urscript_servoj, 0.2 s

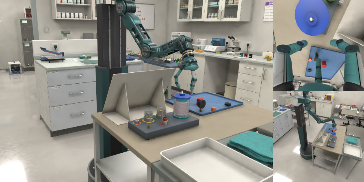R joints -9 35 78 -17 -77 -156, 618 57 191, 0 0 -100, -96 28 0, 75, tips 0 -44 152, 40 23 153, -40 23 153. Torso joints 830. Base. Camera 1515 -916 508, -79 56 -26, 57 82 1
servoj([-0.1621, 0.6028, 1.3673, -0.2910, -1.3362, -2.7189])
rq_move(126)
set_thumb([0.000, -0.044, 0.152])
set_index([0.040, 0.023, 0.153])
set_middle([-0.040, 0.023, 0.153])
set_torso([0.830])
set_base([0.000, 0.000, 0.0000])

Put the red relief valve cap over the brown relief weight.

servoj([-0.2699, 0.5536, 1.3789, -0.3501, -1.3283, -2.6199])
rq_move(158)
set_thumb([0.000, -0.038, 0.152])
set_index([0.033, 0.020, 0.153])
set_middle([-0.034, 0.020, 0.153])
